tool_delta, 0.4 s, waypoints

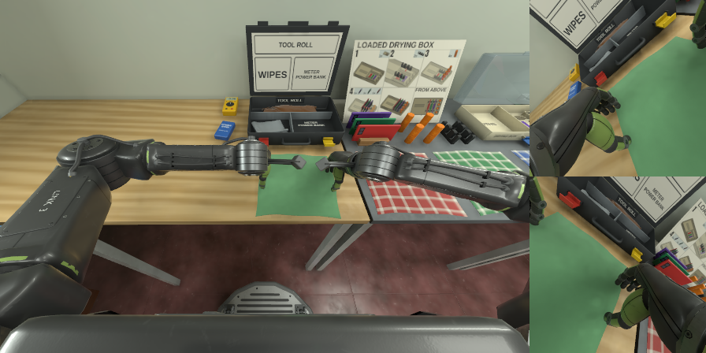R 213 475 361, 0 100 2, 1 -2 100, 58, tips 15 10 124, 21 83 125, 4 83 125, -13 84 122, -28 86 109. L -4 475 371, 1 100 1, -7 1 -100, 57, tips 15 -11 124, 21 -83 125, 3 -83 125, -13 -84 122, -28 -86 109. Base. Head 0 52. Camera 506, 0 79 61, 100 0 0

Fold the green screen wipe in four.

R499500516500500500499t500500500i500500500m500500500r500500500 L501498517500500500499t500500500m500500500r500501500l500501500 B500500500
